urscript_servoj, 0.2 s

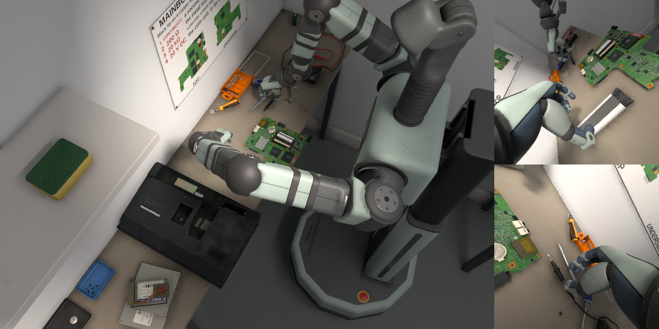R joints 128 -3 -7 125 -6 34 -1, 462 -230 795, -1 -4 -100, 100 -2 -1, 20, tips 13 23 104, 20 55 106, 6 56 106, -8 33 55. L joints 111 15 34 81 0 -36 -92, 524 40 827, -1 0 -100, 5 100 0, 39, tips 12 -4 96, 13 -75 97, 5 -37 62, -9 -34 55. Torso joints 672. Base. Camera 181 649 1971, 20 -45 -87, -94 -34 -4
servoj([2.2352, -0.0563, -0.1266, 2.1898, -0.0986, 0.5900, -0.0141]) # right
rq_move(193) # right
set_thumb([0.013, 0.023, 0.104]) # right
set_index([0.020, 0.055, 0.106]) # right
set_middle([0.006, 0.056, 0.106]) # right
set_ring([-0.008, 0.033, 0.055]) # right
servoj([1.9394, 0.2576, 0.5947, 1.4176, -0.0019, -0.6316, -1.6017]) # left
rq_move(133) # left
set_thumb([0.012, -0.004, 0.096]) # left
set_index([0.013, -0.075, 0.097]) # left
set_middle([0.005, -0.037, 0.062]) # left
set_ring([-0.009, -0.034, 0.055]) # left
set_torso([0.672])
set_base([0.000, 0.000, 0.0000])

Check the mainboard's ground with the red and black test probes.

servoj([2.3493, -0.0606, -0.1325, 2.2342, -0.1076, 0.5187, -0.0245]) # right
set_thumb([0.012, 0.022, 0.104]) # right
set_index([0.020, 0.056, 0.106]) # right
set_middle([0.006, 0.055, 0.106]) # right
set_ring([-0.008, 0.033, 0.056]) # right
servoj([1.9385, 0.2573, 0.5947, 1.4161, -0.0019, -0.6322, -1.6017]) # left
set_thumb([0.013, -0.005, 0.096]) # left
set_ring([-0.009, -0.034, 0.054]) # left
set_base([0.000, 0.000, 0.0003])
